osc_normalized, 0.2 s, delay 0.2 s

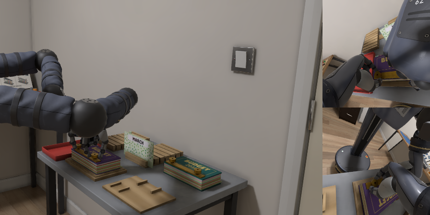R 471 -112 77, 0 1 -100, -85 53 0, 13, tips 18 27 124, 16 65 125, 7 44 64, -10 42 57, -22 42 52. L 450 6 77, 0 -1 -100, -82 -57 1, 11, tips 15 -29 124, 15 -66 125, 6 -45 65, -10 -42 58, -21 -41 53. Base. Camera 104 -1150 482, 50 84 -21, 86 -51 4

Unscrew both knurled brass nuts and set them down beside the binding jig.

[0.002, -0.002, -0.002, 0.005, -0.013, -0.606, 0.65, 0.000, 0.000, 0.000, 0.002, 0.017, 0.000, 0.000, -0.006, 0.028, 0.001, -0.010, 0.020, 0.003, -0.010, 0.015, -0.001, -0.002, 0.000, -0.002, 0.003, -0.613, 0.65, -0.002, 0.007, 0.000, 0.000, -0.009, 0.000, 0.000, 0.012, 0.024, 0.001, 0.016, 0.022, 0.003, 0.010, 0.016, 0.000, 0.000, 0.000]
